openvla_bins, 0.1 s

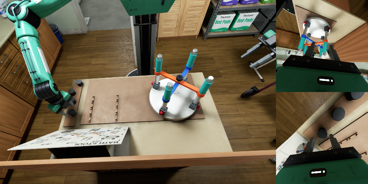R -402 105 781, 6 54 84, 46 -76 46, 54. L 493 -139 596, -59 55 60, 21 81 -54, 50. Base. Camera 766, -5 -54 -84

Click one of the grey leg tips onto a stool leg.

127 129 132 128 128 128 124 128 128 128 128 128 128 115 128 128 128
